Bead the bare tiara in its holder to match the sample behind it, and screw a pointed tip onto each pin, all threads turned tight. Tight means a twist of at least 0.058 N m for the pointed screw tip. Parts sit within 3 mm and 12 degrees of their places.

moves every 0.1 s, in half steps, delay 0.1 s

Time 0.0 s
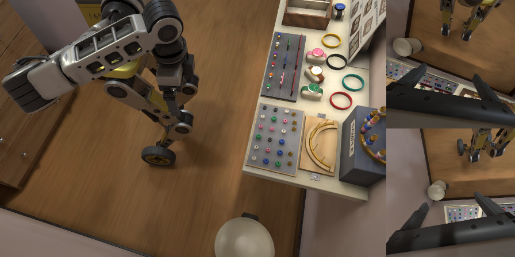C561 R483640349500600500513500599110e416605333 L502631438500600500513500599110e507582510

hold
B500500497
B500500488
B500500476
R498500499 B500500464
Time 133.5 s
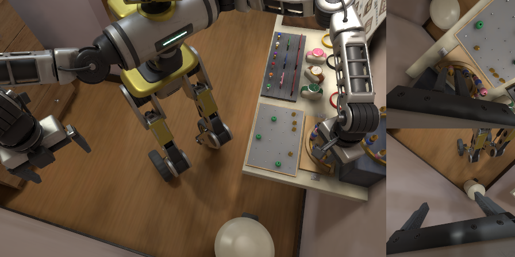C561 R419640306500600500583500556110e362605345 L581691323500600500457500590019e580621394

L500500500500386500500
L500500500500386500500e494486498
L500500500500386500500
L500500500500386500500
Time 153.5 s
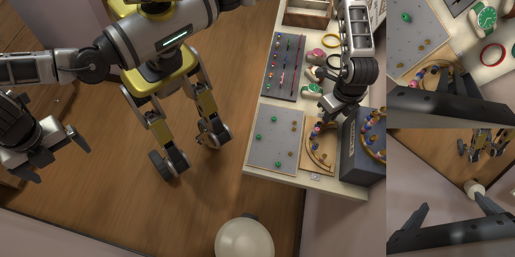C561 R419640305500600500583500556110e362605345 L590691354500600500594500533012e591623425

hold
hold
L499500502500500500510
L499500502500500500507
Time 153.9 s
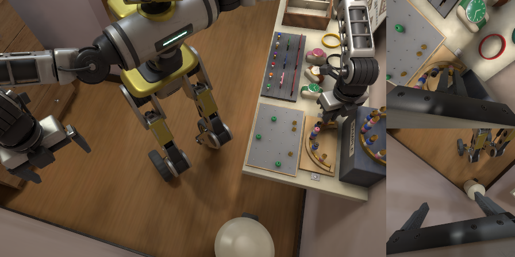C561 R419640306500600500583500556110e362605345 L590691354500600500597500523012e591623425

hold
hold
L501498498500492500500
L501498498500454500500
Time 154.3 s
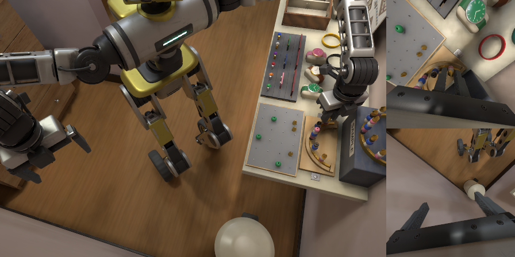C561 R419640306500600500583500556110e362605345 L590691354500600500597500523019e591623425

L500500500500416500500e499494497
L500502500500396500500
L500500500500392500500
L500500500500390500500
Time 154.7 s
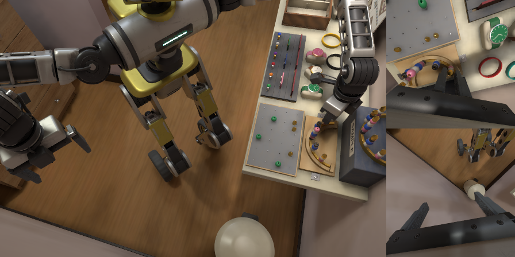C561 R419640306500600500583500556110e362605345 L590691354500600500567500575019e591623425

L500500500500390500500e498490499
L500500500500390500500
L500500500500392500500
L500500500500392500500
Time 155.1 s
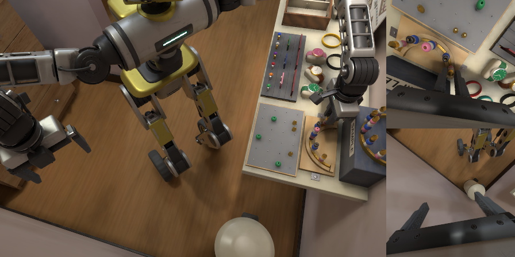C561 R419640306500600500583500556110e362605345 L590691354500600500492500600019e591621424

L500500500500390500500e498490499
L500500500500390500500
L500500500500392500500
L500500500500392500500
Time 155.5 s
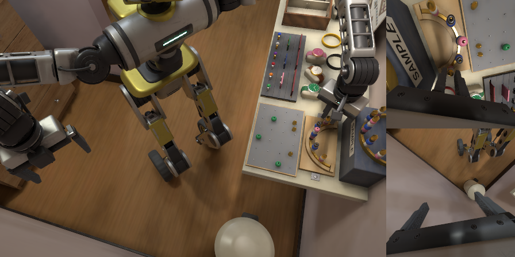C561 R419640305500600500583500556110e362605345 L590691354500600500423500564019e591620424

L500500500500398500490
L500500500500434500500
L500500500500474500500
hold
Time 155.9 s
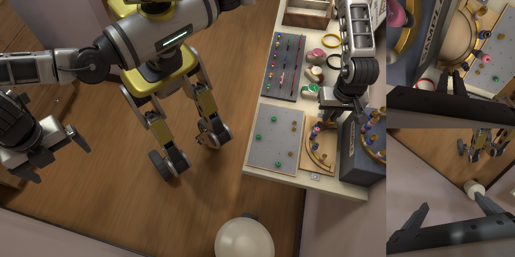C561 R419640306500600500583500556110e362605345 L590691354500600500401500511012e590620424

L500500500500508500496
L500500500500546500500e499496502
L500500500500586500500
L500500500500606500500
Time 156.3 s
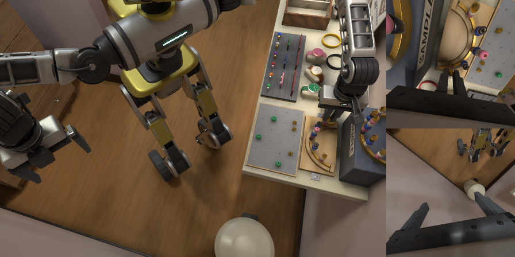C561 R419640306500600500583500556110e362605345 L590691354500600500405500532012e590620424

L500500500500608500500
L500500500500608500500e500500504
L500500500500610500500
L500500500500610500500
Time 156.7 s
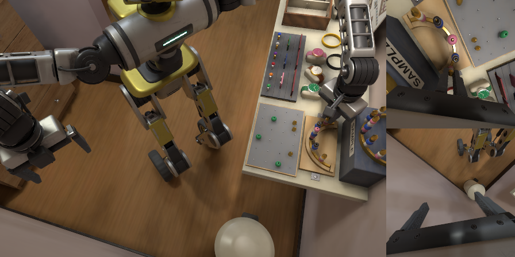C561 R419640306500600500583500556110e362605345 L590691354500600500466500594012e591621424

L500500500500610500500
L500500500500608500500
L500500500500608500500e500500504
L500500500500610500500
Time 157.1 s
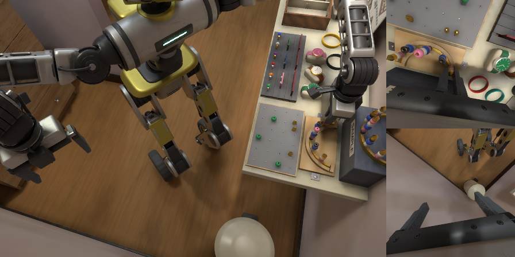C561 R419640306500600500583500556110e362605345 L590691354500600500534500594012e591622425

L500500500500610500500
L500500500500608500500
L500500500500602500500e500500500
L500500500500564500500
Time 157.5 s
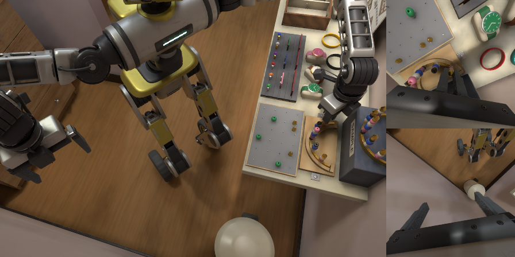C561 R419640306500600500583500556110e362605345 L590691354500600500594500533012e591623425

L500500500500524500500
hold
hold
L500500500500500500510
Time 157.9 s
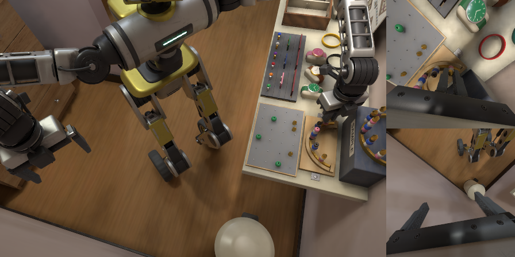C561 R419640306500600500583500556110e362605345 L590691354500600500597500523012e591623425

L500500500500500500507
hold
hold
L500500500500492500500
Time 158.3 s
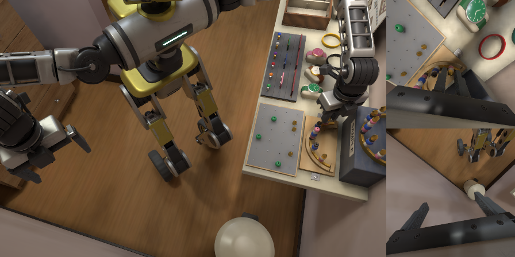C561 R419640306500600500583500556110e362605345 L590691354500600500597500523019e591623425

L500500500500456500500
L500500500500416500500
L500500500500396500500
L500500500500392500500e498490499
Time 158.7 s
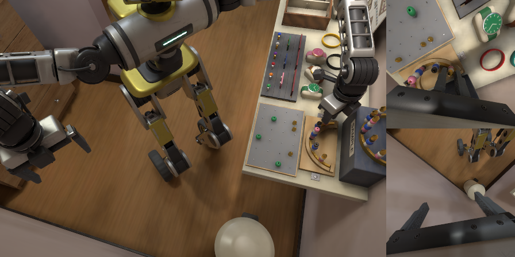C561 R419640306500600500583500556110e362605345 L590691354500600500580500560019e591623425

L500500500500390500500
L500498500500390500500
L500500500500390500500
L500500500500392500500
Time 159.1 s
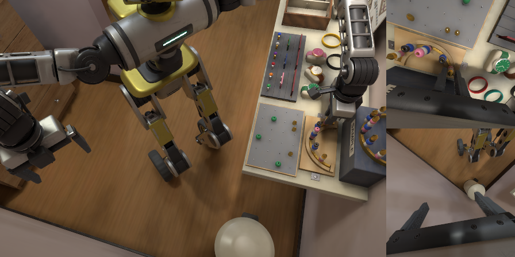C561 R419640306500600500583500556110e362605345 L590691354500600500502500600019e591622424

L500500500500392500500e498490504
L500500500498390499500
L500500500500390500500
L500500500500392500500
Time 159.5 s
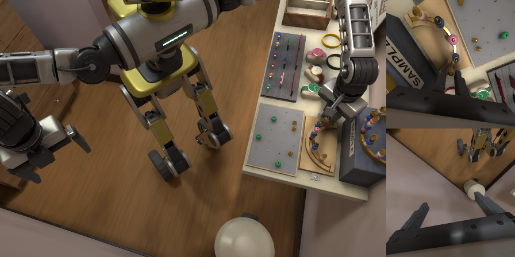C561 R419640306500600500583500556110e362605345 L590691354500600500437500578019e591620424

L500500500500392500500e498492499
L500500500500398500490
L500500500500434500500
L500500500500474500496
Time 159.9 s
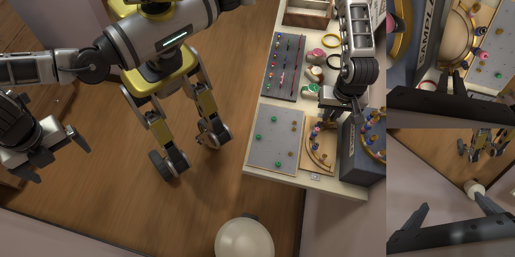C561 R419640306500600500583500556110e362605345 L590691354500600500401500515012e590619424

hold
L500500500500508500496
L500500500500546500500
L500500500500586500500
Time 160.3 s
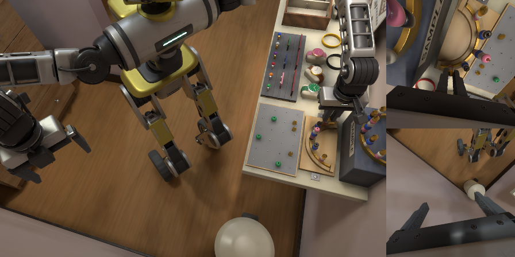C561 R419640306500600500583500556110e362605345 L590691354500600500403500523012e590620424

L500500500500606500500e501502503
L500500500500608500500
L500500500500608500500
L500500500500610500500
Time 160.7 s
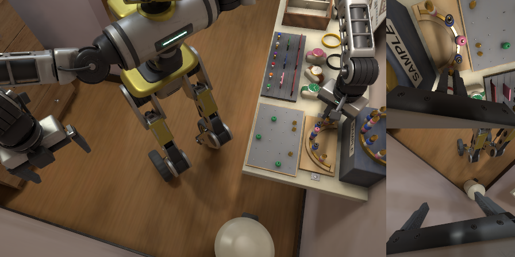C561 R419640306500600500583500556110e362605345 L590691354500600500439500579012e591620424

L500500500500610500500e500502500
L500500500500608500500
L500500500500608500500
L500500500500610500500
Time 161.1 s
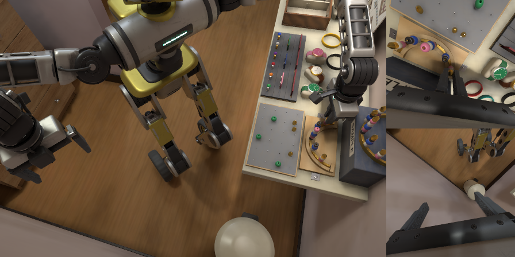C561 R419640305500600500583500556110e362605345 L590691354500600500515500599012e591622424

L500500500500610500500e500500500
L500500500500608500500
L500500500500608500500
L500500500500602500500
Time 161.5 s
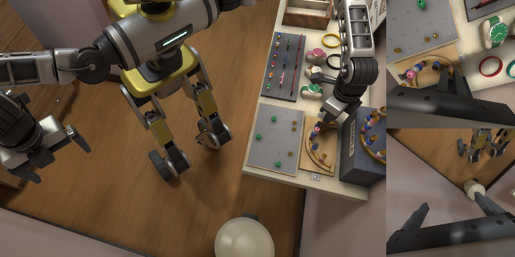C561 R419640305500600500583500556110e362605345 L590691354500600500581500558012e591622425

L500500500500566500500
hold
hold
hold
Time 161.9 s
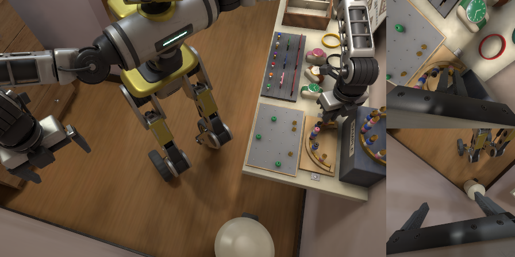C561 R419640306500600500583500556110e362605345 L590691354500600500597500523012e591624425

L499500502500500500510
L500500500500500500507
hold
L500500500
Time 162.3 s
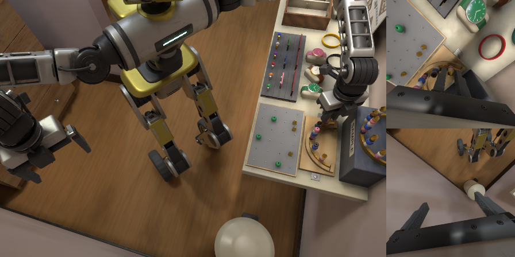C561 R419640306500600500583500556110e362605345 L590691354500600500597500523019e591624425

L500500500500476500500
L500500500500434500500e499494497
L500500500500402500500
L500498500500392500500
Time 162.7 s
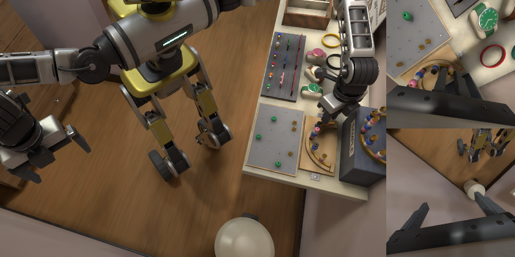C561 R419640306500600500583500556110e362605345 L590691354500600500585500552019e591623425

L500500500500392500500e499494497
L500500500500392500500
L500500500500390500500
L500500500500390500500e498492499
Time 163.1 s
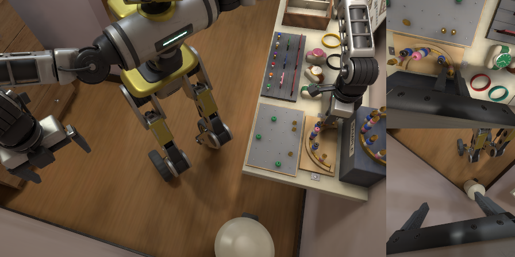C561 R419640305500600500583500556110e362605345 L590691354500600500523500597019e591622425

L500500500500392500500
L500498500500392500500
L502500501500390500500
L502500501500390500500e499494502
